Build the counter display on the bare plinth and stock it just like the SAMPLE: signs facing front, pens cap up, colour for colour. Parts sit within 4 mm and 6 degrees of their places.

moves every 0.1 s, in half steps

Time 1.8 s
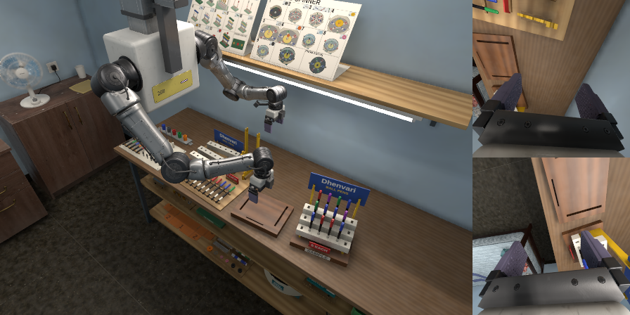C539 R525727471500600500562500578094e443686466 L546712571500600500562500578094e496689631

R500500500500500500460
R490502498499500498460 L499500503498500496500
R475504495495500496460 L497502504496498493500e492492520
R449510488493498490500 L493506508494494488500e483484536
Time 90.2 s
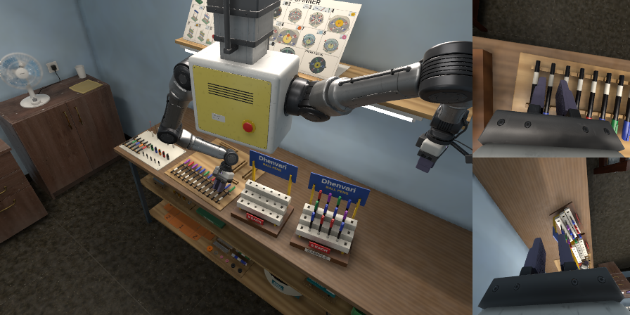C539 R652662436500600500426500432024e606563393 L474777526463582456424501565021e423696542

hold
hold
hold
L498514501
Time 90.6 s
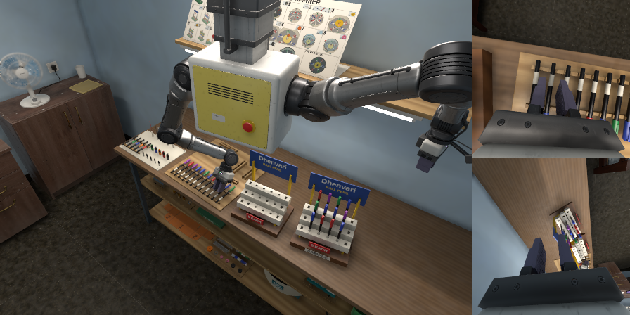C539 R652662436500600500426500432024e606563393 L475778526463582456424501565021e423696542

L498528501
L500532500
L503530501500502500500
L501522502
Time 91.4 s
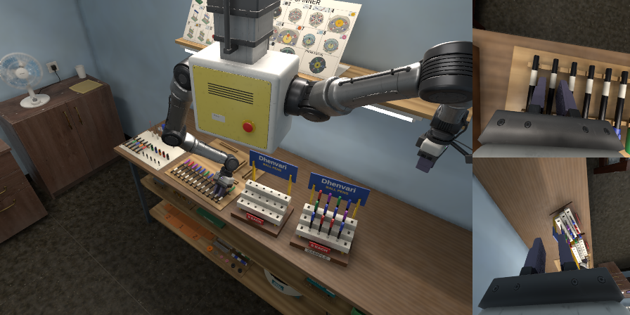C539 R652662436500600500426500432024e606563393 L475786526463582456424501565020e427698540

hold
hold
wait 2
L502500499500500500497
hold
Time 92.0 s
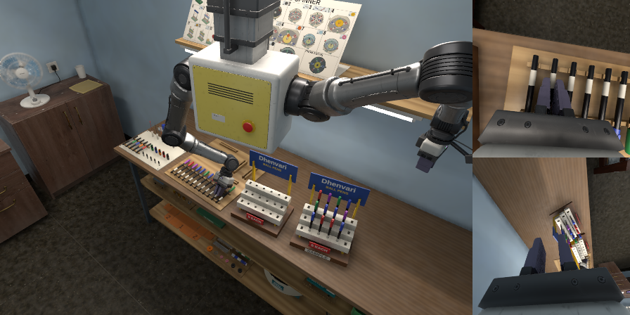C539 R652662436500600500426500432024e606563393 L474786526463582456424500565009e427698540

hold
L502482499
L502462499502500499500
L507442496508500494500
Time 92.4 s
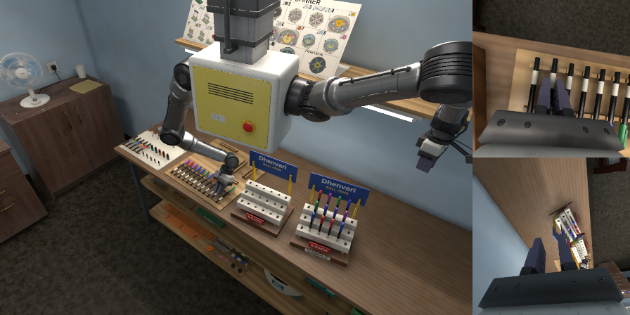C539 R652662436500600500426500432024e606563393 L475781526463583457424500565009e425697541

L514432493514502488500
L523438488520502483500
L529452487525502478500
L533458485526500475500
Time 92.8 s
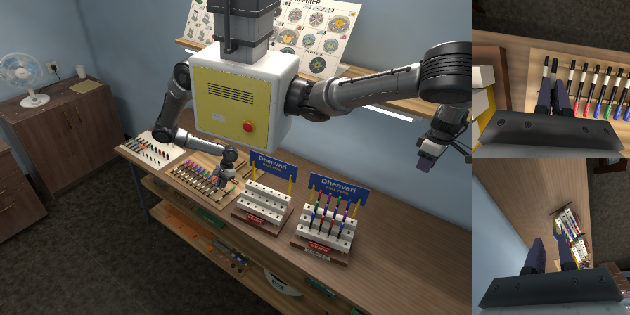C539 R652662436500600500426500432024e606563393 L480769524475593472425500566009e417694540

L533460485526500473500
L534460487527502474500
L533458485527502474500
L534456487529500474500e484494486
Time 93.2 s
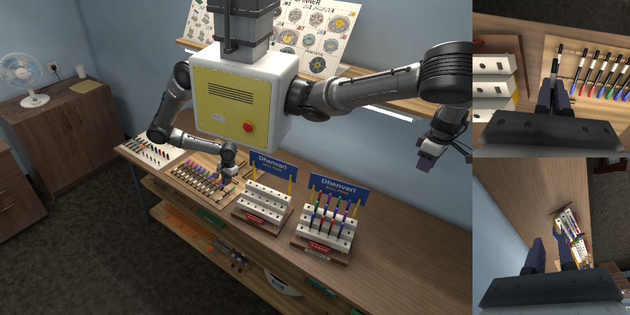C539 R652662436500600500426500432024e606563393 L487760521493599491425501567009e413692537

L533458485529500474500
L537460485527502474500
L544462481527502474500
L552466478527502474500
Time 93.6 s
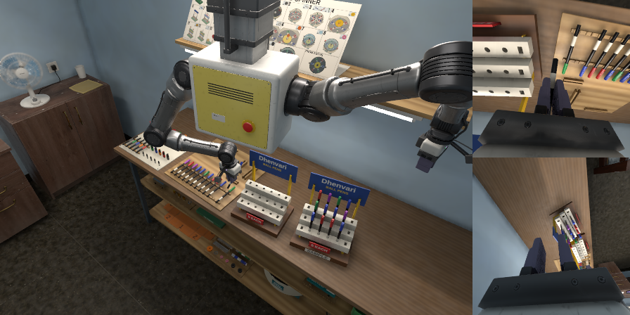C539 R652662436500600500426500432024e606563393 L496751518512599512426501568008e411692532

L559470474527502474500
L566476470527500474500
L575480467529500474500e541528454
L583486464529502474500e550530454
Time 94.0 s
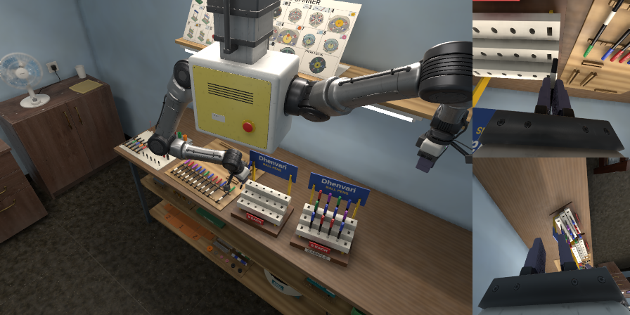C539 R652662436500600500426500432024e606563393 L510746511530590531427501568008e417697522

L588486461529502474500e558528452
L589488458527502474500e564526449
L589488458527500474500e565524452
L591488457527502474500e569522455
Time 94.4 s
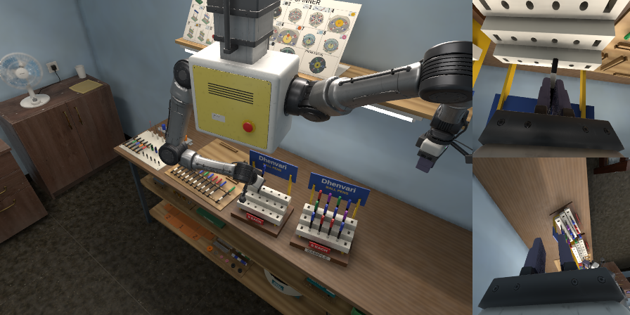C539 R652662436500600500426500432024e606563393 L529744502546575548428500569008e431703512

L590488460527502474500e572518460
L591492475524502476500e576514472
L585498494518500482500e571512485
L558508508511500490500
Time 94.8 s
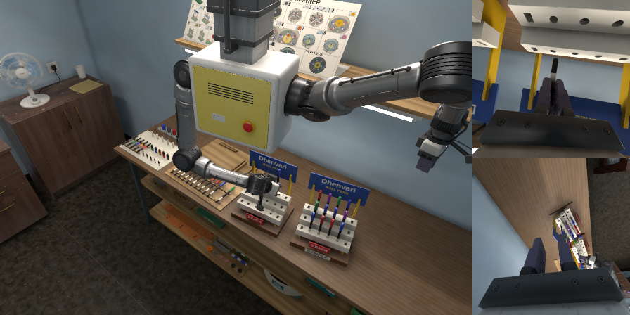C539 R652662436500600500426500432024e606563393 L548743498556558558428500569008e446706506

L527518508
L505516506
L502508504
hold
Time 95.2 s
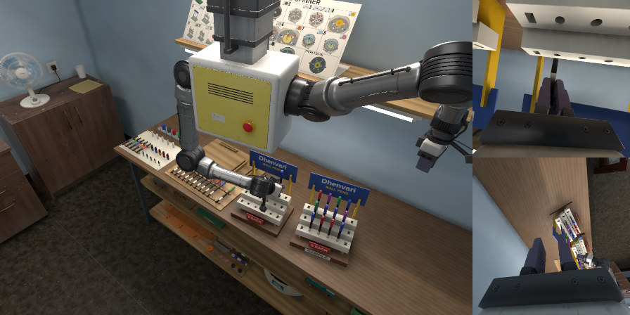C539 R652662436500600500426500432024e606563393 L550745499557558559428500570008e450707506

L500502500
hold
hold
L499510503
L499520503
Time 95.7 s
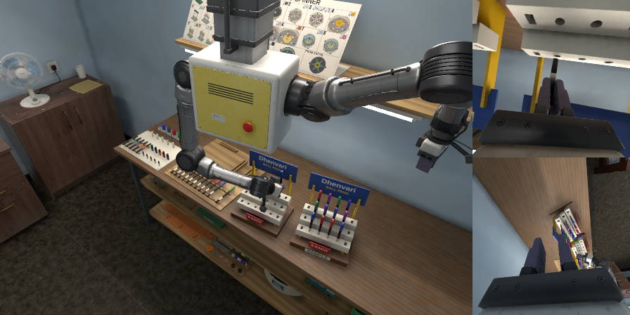C539 R652662436500600500426500432024e606563393 L550746499557558559428500570008e450707506

L499526503
L500528500
L500526500
L500520500
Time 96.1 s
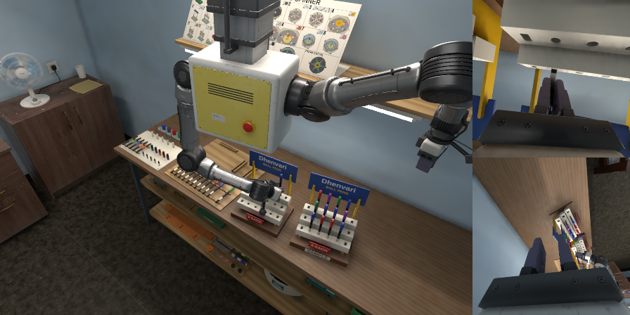C539 R652662436500600500426500432024e606563393 L550752500557558559428500570008e451707506

L500512500
L500508500500500500504
L500504500
hold
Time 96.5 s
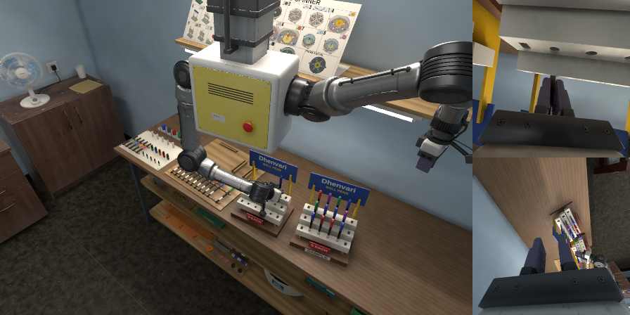C539 R652662436500600500426500432024e606563393 L550754500557558559428500570010e451707506

hold
hold
hold
L498500496500500500509
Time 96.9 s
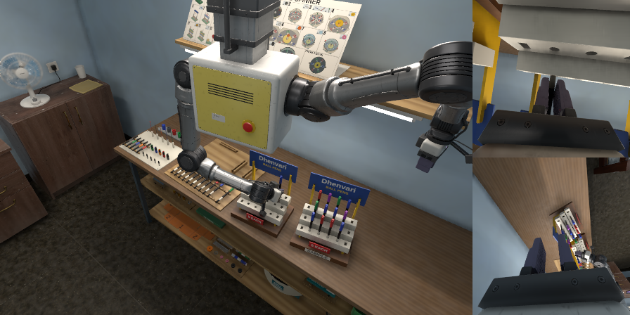C539 R652662436500600500426500432024e606563393 L550754500557558559428500570012e451707506

L489496488
L475488477e483496493
L451482467497500504500e463494490
L433480467495498507500e445492490
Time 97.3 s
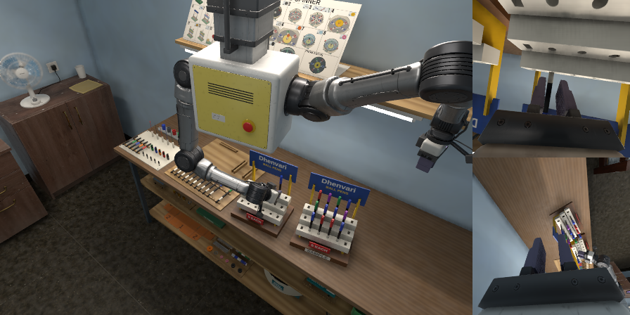C539 R652662436500600500426500432024e606563393 L544752496556559558428500570021e447706505

L419486492485498515500e429488507
L416494528477498521500e423484529
L416500551473500526500e423482542
L415502549471500526500e427480547
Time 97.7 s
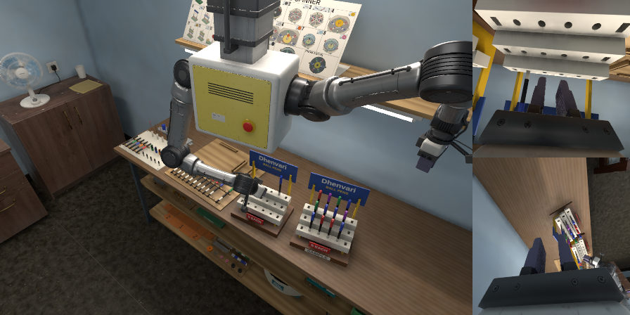C539 R652662436500600500426500432024e606563393 L527750499547574549428500569021e431703509

L415500544473498526500e434478550
L416500546473498526500e439474552
L419502547473498526500e445472554
L423504542473498526500e451472553
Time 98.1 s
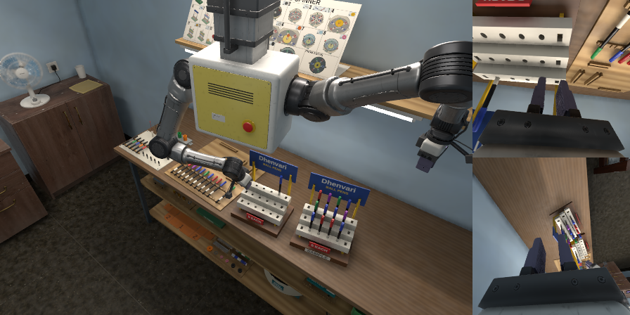C539 R652662436500600500426500432024e606563393 L509750508531590532427501568021e418698520

L431508536473498526500e462474549
L439512530471498526500
L449518527471498526500
L457524520473500526500
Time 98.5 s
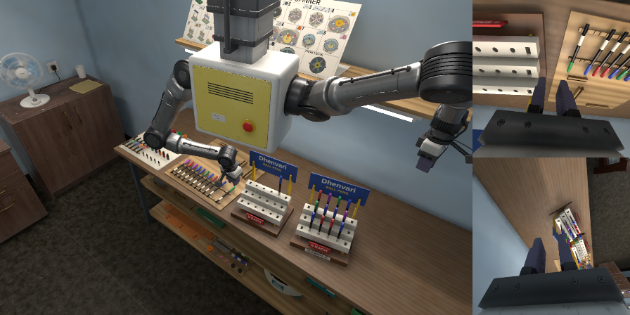C539 R652662436500600500426500432024e606563393 L495753515513598512426501567021e412693530

L466528513473500526500
L472532510471498526500
L478532509471498526500
L478532509471498526500
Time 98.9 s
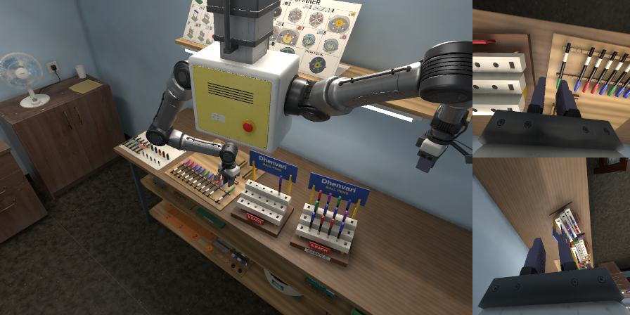C539 R652662436500600500426500432024e606563393 L489759518494599492425501566021e414693535

L477532508473498526500
L479532507473500526500
L479532507471500526500
L480532510473498526500
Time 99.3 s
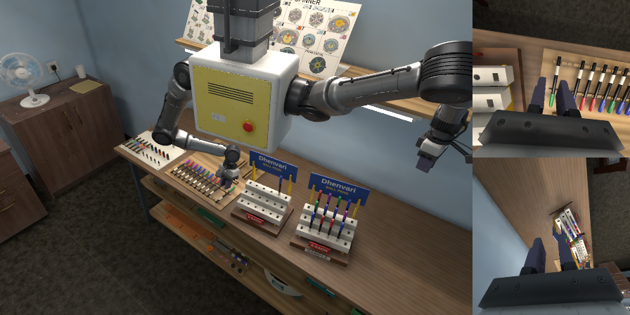C539 R652662436500600500426500432024e606563393 L484766519475593471425500566021e419695538

L480538508474498523500
L481542507477500521500
L488540504485500515500
L496534502e521508505
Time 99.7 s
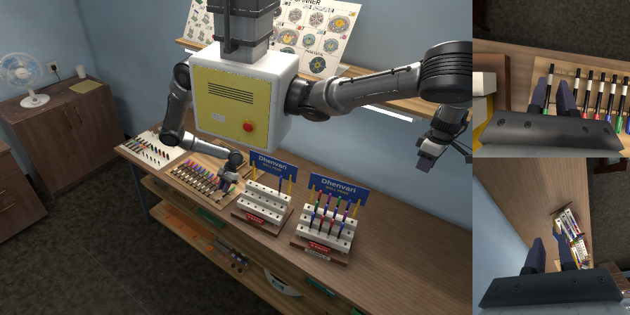C539 R652662436500600500426500432024e606563393 L481774521463582457424500565021e426698539

L498524501
L498512501
hold
hold
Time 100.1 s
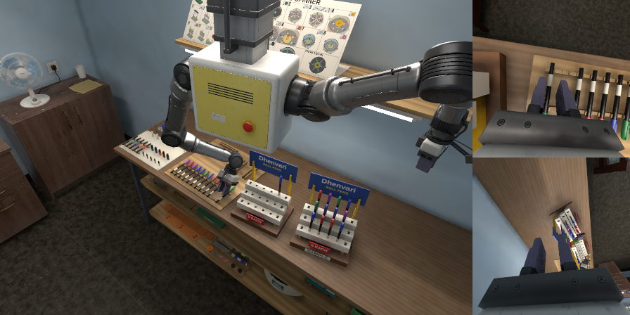C539 R652662436500600500426500432024e606563393 L480778521463582457424500565021e427698540

hold
L500514500
L500530500
L502534499
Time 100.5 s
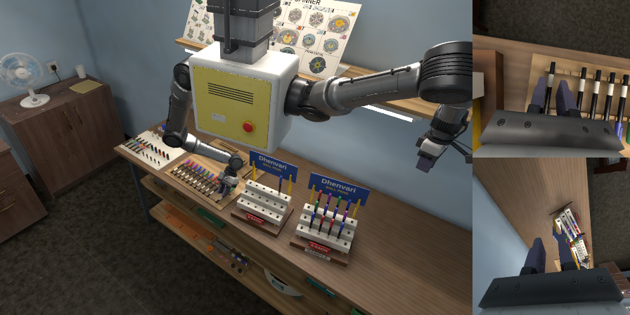C539 R652662436500600500426500432024e606563393 L480781521463582457424500565021e429699539

L502530499
L500522500
L500514500500500500486
L500508500
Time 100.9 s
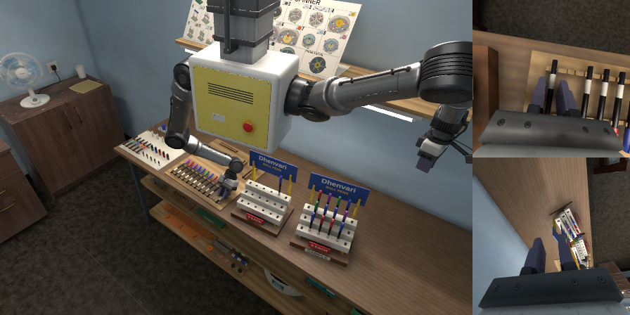C539 R652662436500600500426500432024e606563393 L480786521462582456424500565021e431700538

L502506499
L500504500
hold
hold
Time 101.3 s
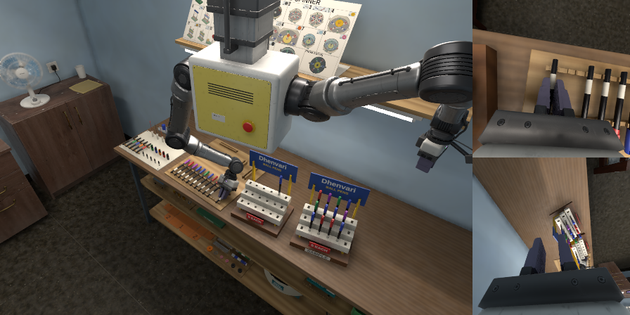C539 R652662436500600500426500432024e606563393 L480786521462582457424500565009e432700538

hold
hold
L502500499500500500497
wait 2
L500482500
L502462499501500497500
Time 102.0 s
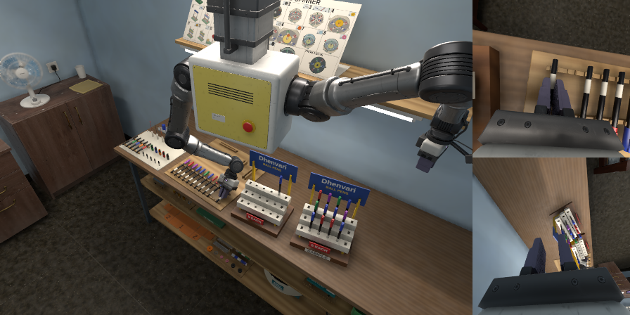C539 R652662436500600500426500432024e606563393 L481784521463582457424500565009e431700538

L504442500506500495500
L510432497512500489500
L516438496520500483500
L520452494525502478500
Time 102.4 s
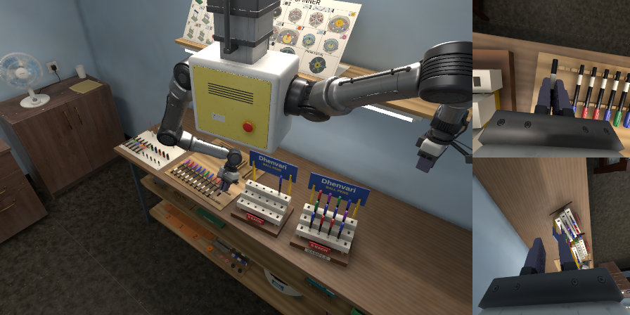C539 R652662436500600500426500432024e606563393 L483771520471590467424500565009e423697539

L523460492527502474500
L523460492527500474500
L522460495527500474500
L525458496527502474500
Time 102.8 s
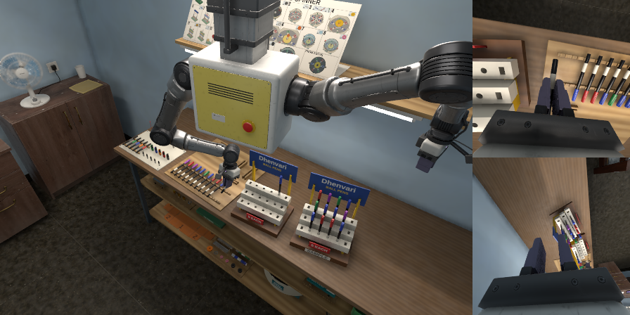C539 R652662436500600500426500432024e606563393 L488762519489598486425501566008e416694537

L525458496529502474500
L526458493529500474500
L528460492527500474500e487496484
L531462491527502474500e493500483
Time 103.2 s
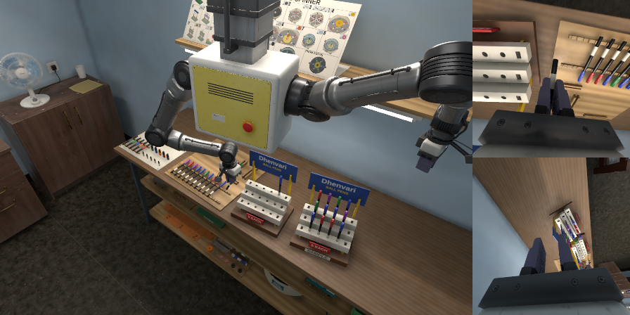C539 R652662436500600500426500432024e606563393 L494753518508599507425501567008e412693533

L539466489528502476500e501506477
L545470483527500474500
L554476478527500474500
L560480476529502474500
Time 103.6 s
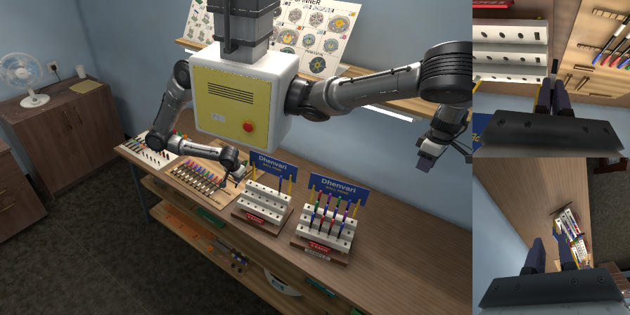C539 R652662436500600500426500432024e606563393 L504747514526593526426501567008e414695527

L567484472529502474500
L573486471527500474500e544526459
L575488470527500474500e549526461
L575488470529502474500e551524460
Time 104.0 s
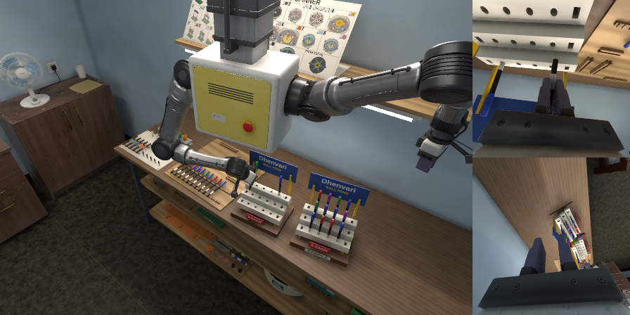C539 R652662436500600500426500432024e606563393 L520745508542579544427501568008e423700518

L573488467530502475500e552520462
L572488469528502476500e557518466
L578492484523500479500e562518477
L575498501518500482500
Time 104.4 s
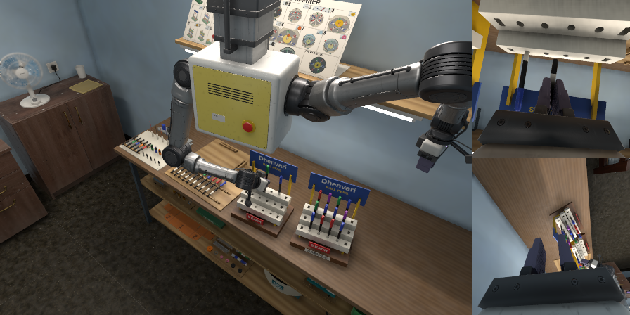C539 R652662436500600500426500432024e606563393 L535743503554562558427500568008e435704510

L555508510512502489500
L528518510
L506516508500500500500
L502508504
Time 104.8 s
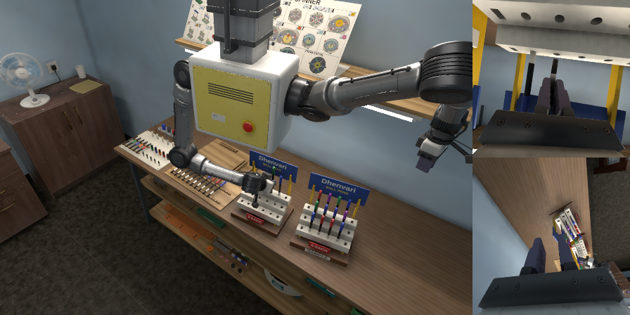C539 R652662436500600500426500432024e606563393 L541745505556557559427500569009e441706510

L500504500
L500502500
hold
hold
L500510500
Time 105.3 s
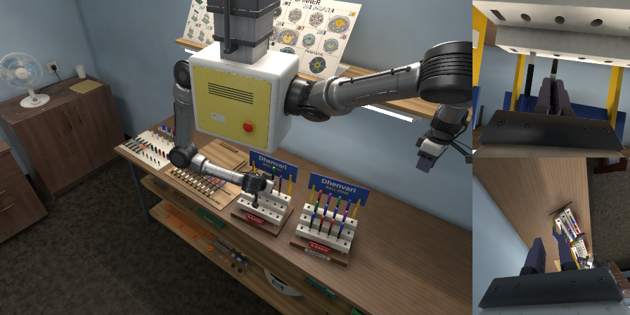C539 R652662436500600500426500432024e606563393 L541746505556558559427500569009e441706510

L498520501
L498528501
L500530500
L502526499
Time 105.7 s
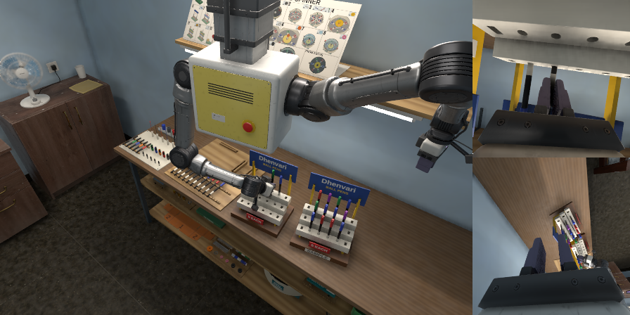C539 R652662436500600500426500432024e606563393 L541751505556558559428500569008e442706510

L500520500
L500512500
L500506500500500500504
L500504500
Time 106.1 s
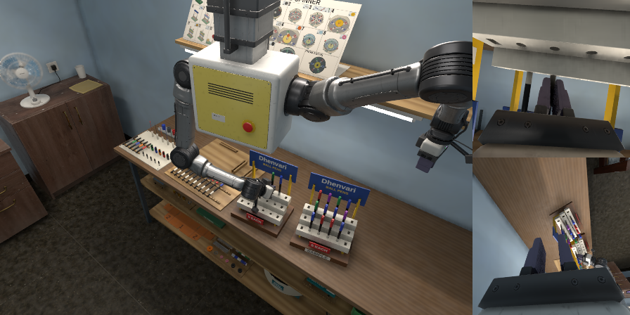C539 R652662436500600500426500432024e606563393 L541754505556558559427500569008e443706510

hold
hold
hold
hold
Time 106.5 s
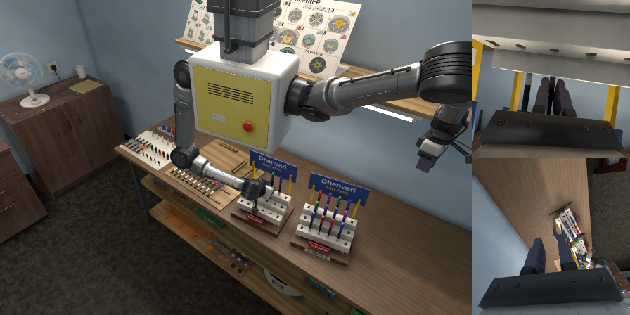C539 R652662436500600500426500432024e606563393 L541754505556558559427500569012e443706510

hold
L489494488500500500509
L474488475e481496494
L449482463497500504500e460490492
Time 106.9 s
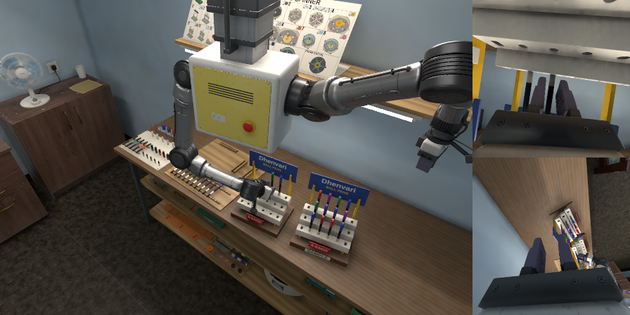C539 R652662436500600500426500432024e606563393 L539753503556558559428500569021e441706509

L429478467490500507500e440486493
L415486497483500515500e426480514
L411496533475498522500e423476538
L412498552473498526500e425472550
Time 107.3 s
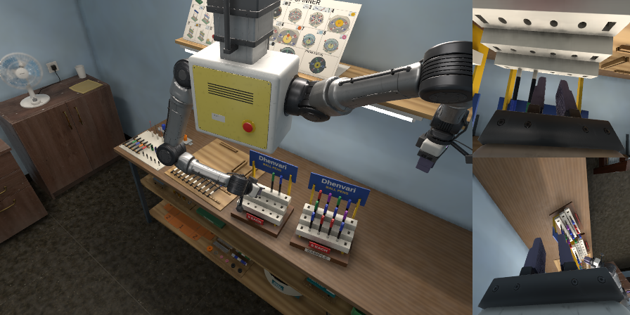C539 R652662436500600500426500432024e606563393 L522750502549570552427500569021e427702512

L410500552471498526500e428468556
L409502550471498526500e432464560
L411504553471500526500e439460565
L410508556471500526500e441456569
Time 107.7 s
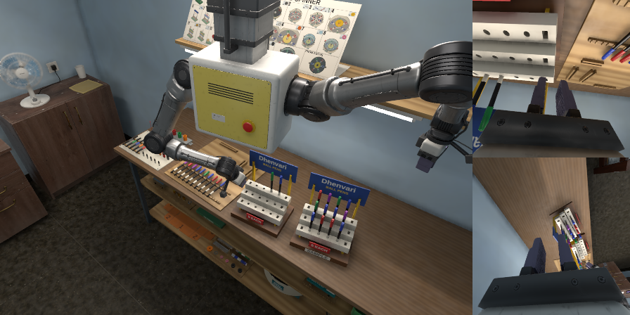C539 R652662436500600500426500432024e606563393 L503750512534587535427501568021e412694525

L409514559471498526500e447452571
L408518562471498526500e453448574
L409522563473498526500e459444573
L408526566473498526500
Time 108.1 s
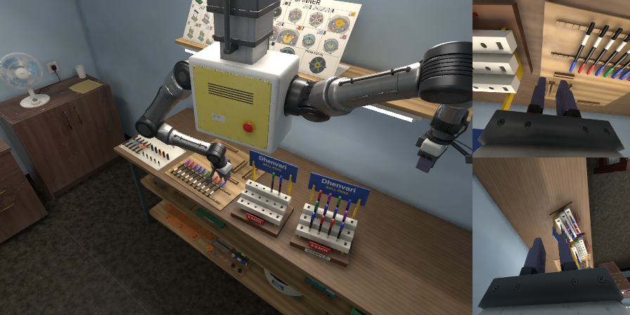C539 R652662436500600500426500432024e606563393 L483754525516597516426501567021e401683540

L410530565471500526500
L413530566471500526500
L413528566473498526500
L412526564473498526500
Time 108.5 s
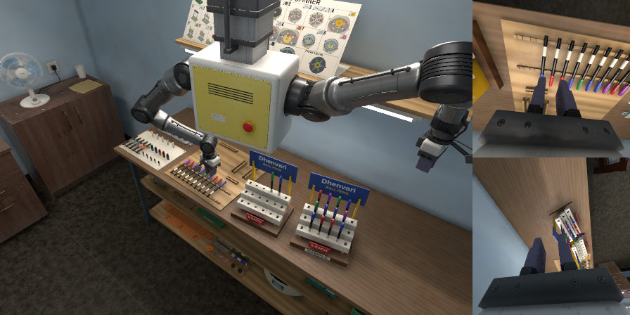C539 R652662436500600500426500432024e606563393 L464760539497600496425501566021e396672552

L410526565473498526500
L412526564472500524500
L412526564470500525500
L412526564471498526500
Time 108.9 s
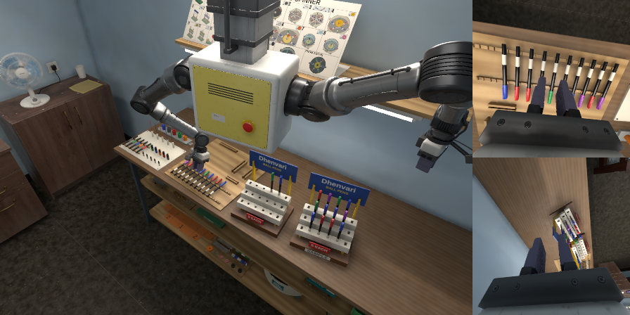C539 R652662436500600500426500432024e606563393 L445766553480595475425501566021e395666559

L413526563473498526500
L419530560476500524500
L432536551479500520500
L459538530486500512500
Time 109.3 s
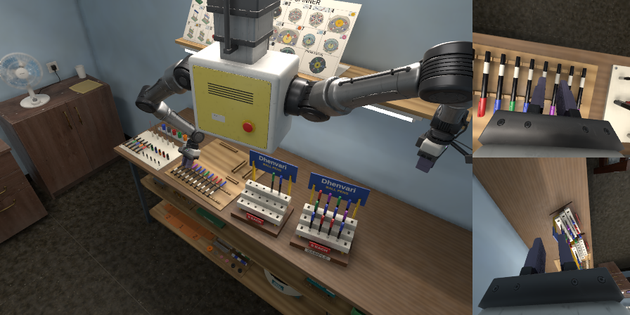C539 R652662436500600500426500432024e606563393 L428772566465584459424500565021e400668563

L483536511494500505500e528524506
L495524503
L501512502
hold
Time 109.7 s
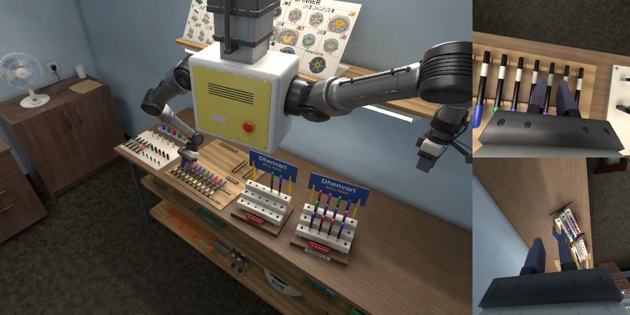C539 R652662436500600500426500432024e606563393 L426777568463582456424500565021e404672564

hold
L500500500
hold
hold
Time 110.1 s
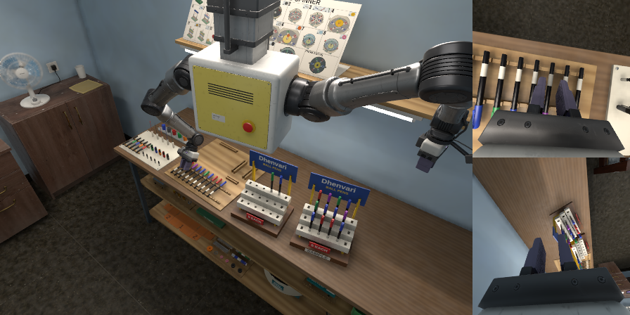C539 R652662436500600500426500432024e606563393 L426778568463582456424500565021e404672564

hold
hold
hold
hold
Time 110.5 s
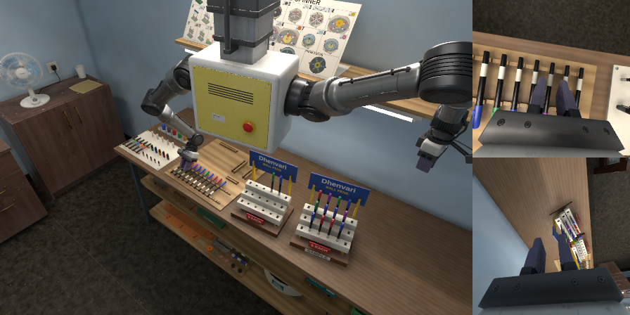C539 R652662436500600500426500432024e606563393 L426778568463582456424500565021e404672564

L500514500
L500530500
L501536497
L499530498
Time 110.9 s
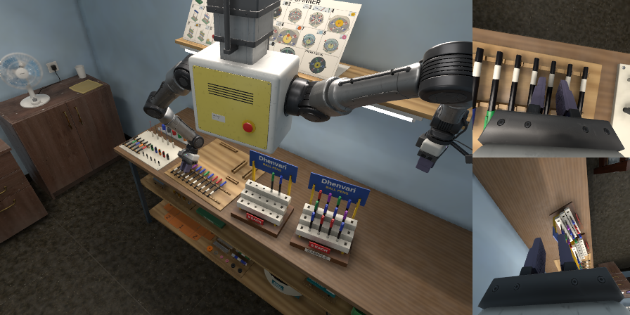C539 R652662436500600500426500432024e606563393 L426782568463582456424500565021e407675563

L500522500
L501514502500500500486
L501508502
L500504500
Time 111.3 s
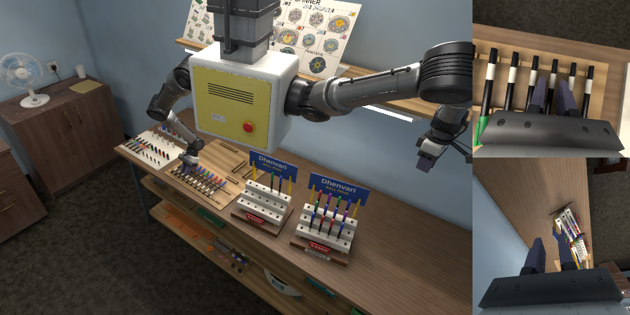C539 R652662436500600500426500432024e606563393 L426786568463582456424500565021e410678562

L500502500
hold
hold
hold
